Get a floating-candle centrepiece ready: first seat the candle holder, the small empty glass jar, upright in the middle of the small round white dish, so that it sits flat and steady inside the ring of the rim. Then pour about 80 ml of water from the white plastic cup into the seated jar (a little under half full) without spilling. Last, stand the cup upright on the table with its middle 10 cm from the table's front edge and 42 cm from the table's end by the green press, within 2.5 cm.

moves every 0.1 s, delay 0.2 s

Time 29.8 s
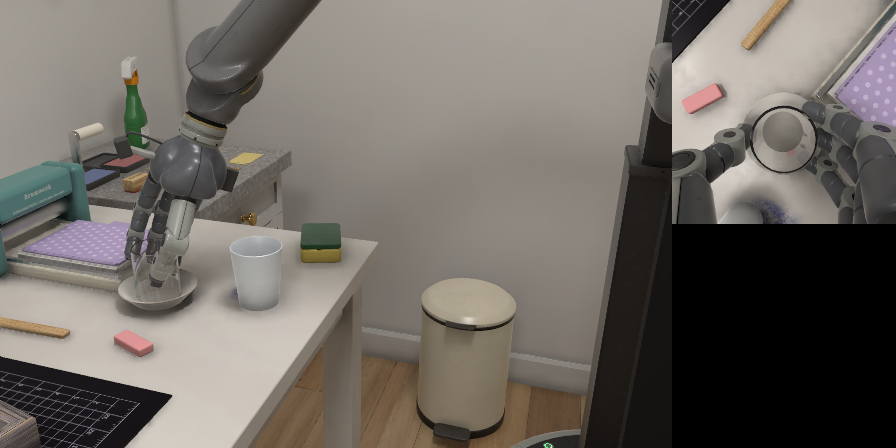C522 R440592460462592487467500594060t500457676i530528679m500540678r470529679e540463460

Rt500497500i500504500m500504500r500504500
Rt500496500i500505500m500505500r500505500
Rt500488500i500520500m500512500r500520500
Rt500484500i500525500m500515500r500524500
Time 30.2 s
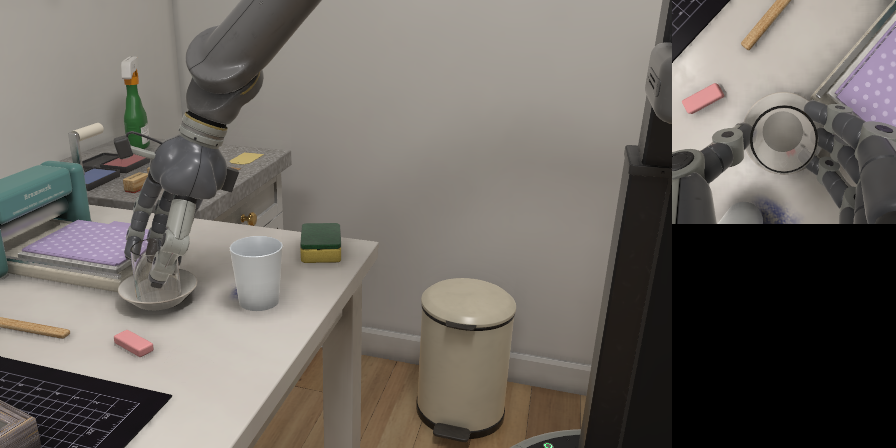C522 R440592460462592487467500594063t500456676i530530679m500542678r470531679e540463460

Rt500489500i500521499m500511500r500520499
R500500500t500495500i500511499m500504500
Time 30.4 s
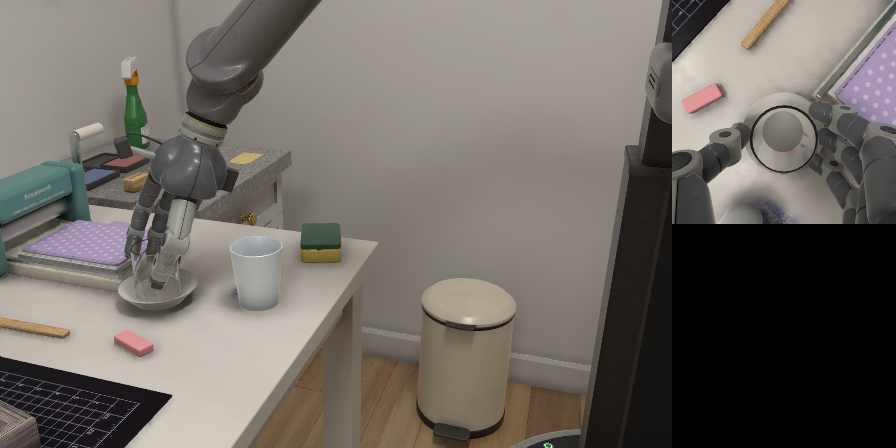C522 R440592460462592487467500594074t500451676i530539679m500548678r470540679e540463460

hold
Rr500501500
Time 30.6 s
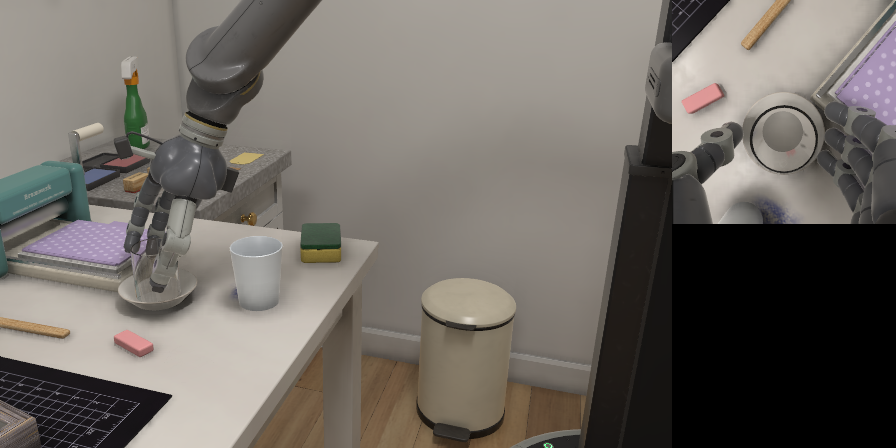C522 R440592460462592487467500594089t500443676i530553678m500556678r470553678e540463460

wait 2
R501490500t500491500i500509500m500508500r500509500
R501479500t500486500i500515500m500514500r500514500
